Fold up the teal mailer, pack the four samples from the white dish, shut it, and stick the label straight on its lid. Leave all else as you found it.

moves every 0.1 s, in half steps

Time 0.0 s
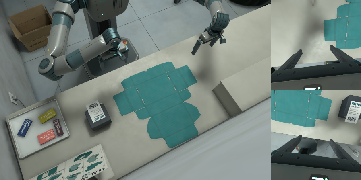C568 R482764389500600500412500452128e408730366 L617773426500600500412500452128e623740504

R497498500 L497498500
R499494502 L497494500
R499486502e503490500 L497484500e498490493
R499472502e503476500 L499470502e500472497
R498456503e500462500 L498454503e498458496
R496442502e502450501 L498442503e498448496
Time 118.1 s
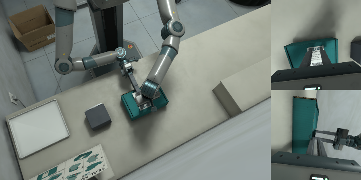C568 R518786356543512411505401490012e408770394 L528790337501600499410500457034e558717417

R475490557e488512516
R474492555
hold
hold
hold
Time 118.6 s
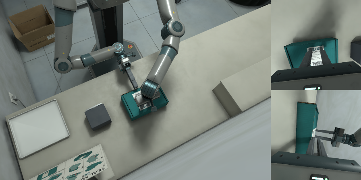C568 R515785364543512411506401489012e406772396 L528790337501600499410500457034e558717417

hold
hold
R494496515 L500500504e496492497
R487494522 L499490506
R465482514 L491490523
R445466495 L483492540
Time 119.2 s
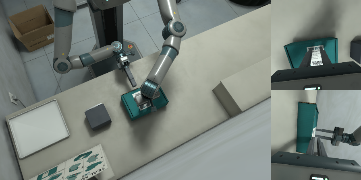C568 R511784366543512411506401489012e404773397 L527789338501600500410501457034e559716417

R427454479e429456480 L485506540
R422452473e423448477 L491518525
R424452471e421444479 L497520510
R424454469e419442484 L500512504
R424454469e420440488 L501502506
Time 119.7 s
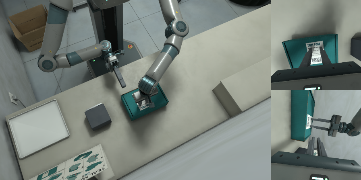C568 R495774360543512411506401489012e388762393 L525790342501600499410500457034e564717418

R423454467e418436490 L499490508
R424454469e419434494 L493490525
R422452471e417428498 L485492540
R422450473 L485506540
R428452474 L491518525
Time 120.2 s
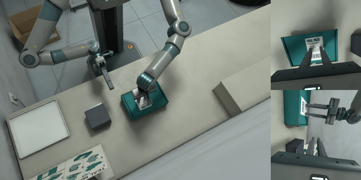C568 R479764353543512411506401489012e370748392 L523790347501600500410500457034e567718420

R449466480 L499520510
L500512504
R494496497 L500502504
L499490506
L493490523
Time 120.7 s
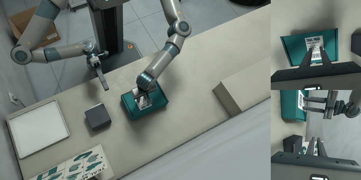C568 R474762351543512411506401489012e363741393 L523790348501600500410500456034e568719420

L485492540
L484506538
L491518525
L497520510
L498512504
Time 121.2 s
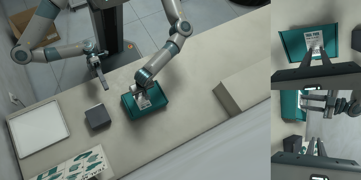C568 R474761351543512411505401489012e363741393 L520790352501600499410500456034e570721422

L498502504
L497490508
L491490525e508494501
L483492540
L484506538
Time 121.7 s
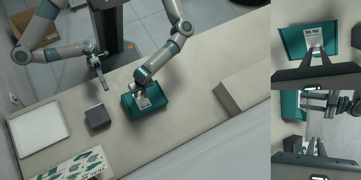C568 R474762351543512411505401489012e363742393 L519789356501600500410500457034e572720422

L491518523
L499520508
hold
L500514504
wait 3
L500476504
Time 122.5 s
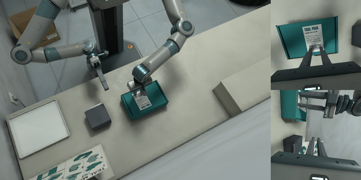C568 R474762351543512411505401489012e363742393 L518790357501600499410500457034e573722423

R500498502500500500540 L503438508502500502540
R500498502500500500540 L518410528502500502540
R500496504500500500540 L533402554500500500540
R501496506500500500539 L546408577500500500523e578458529
R503496506 L553414584
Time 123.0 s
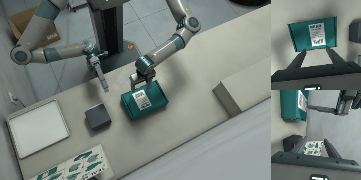C568 R474762351543512411505401489090e363742393 L522776364500600499410500456090e581715425

L554414582
L550422577e571454536
L535444556e547462525
L518468532e524474511
hold
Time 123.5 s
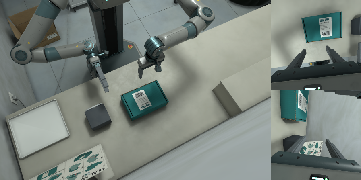C568 R474761351543512411505401489090e363741393 L531762377500600499410500456090e595707432

hold
hold
hold
hold
hold
R501498506
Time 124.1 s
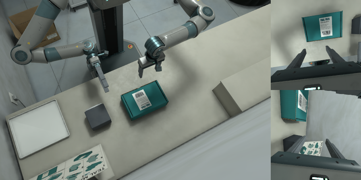C568 R474762351543512411505401489090e363742393 L531761378500600500410500456090e595707432

hold
hold
hold
hold
hold
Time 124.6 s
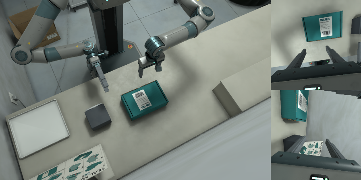C568 R474762351543512411505401489090e363742393 L531762377500600500410500456090e595707432

hold
hold
hold
hold
hold
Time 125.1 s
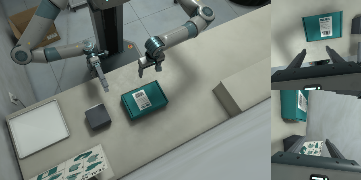C568 R474762351543512411505401489090e363742393 L531762377500600500410500456090e595707432

done
